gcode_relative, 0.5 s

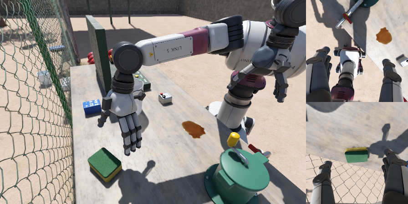R 725 -469 111, 27 -8 -96, 30 95 0, 126, tips 0 -75 145, 23 74 147, 0 74 147, -23 74 147. L 451 -81 212, 0 0 -100, 0 -100 0, 126, tips 0 76 145, 23 -74 147, 0 -74 147, -23 -74 147. Camera 986 -267 466, -77 -26 -59, -34 94 4

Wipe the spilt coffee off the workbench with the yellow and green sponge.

T1 G91 G1 X19.1 Y-7.3 Z-13.1 A0.4 B0.2 C-0.5 S116.8
T1 M100 (thumb) 0.0 12.1 4.2
T1 M100 (index) 0.0 -6.3 2.2
T1 M100 (middle) 0.0 -6.3 2.2
T1 M100 (ring) 0.0 -6.3 2.2
